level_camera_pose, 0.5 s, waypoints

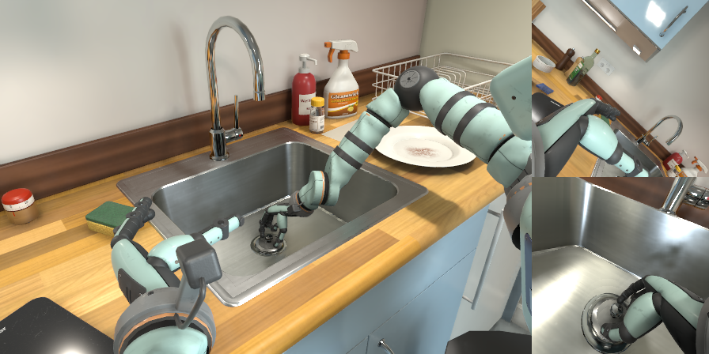R -8 613 784, -31 92 -25, -64 0 77, 25, tips 14 13 104, 13 65 105, 6 37 62. L -82 212 309, 36 1 93, 93 -7 -36, 81, tips 13 10 103, 18 -89 104, 3 -89 105. Camera 631, -1 49 87, 100 3 0
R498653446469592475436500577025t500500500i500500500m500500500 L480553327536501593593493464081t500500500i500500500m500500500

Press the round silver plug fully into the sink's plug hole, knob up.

R498651446470592474437501577015t498506500i500494500m500500495 L479553328536502593593494464081
